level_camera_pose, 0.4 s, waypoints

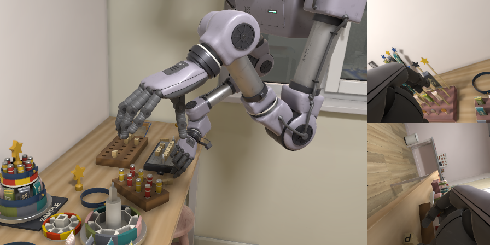R -6 576 1113, -58 77 -27, 12 -24 -96, 13, tips 15 27 124, 22 66 126, 5 43 74, -11 40 66, -27 38 59. L -44 226 595, -16 99 -6, 92 17 34, 96, tips 15 12 123, 26 -105 124, 5 -106 125, -16 -106 122, -40 -102 103. Base. Camera 620, 2 33 94, 100 -5 0
R498644528442577473512476404013t500500500i500500500m500500500r500500500l500500500 L489556399484599494592517534096t500500500i500500500m500500500r500500500l500500500 B500500500

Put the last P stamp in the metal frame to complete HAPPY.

R496649527441576474510476404014
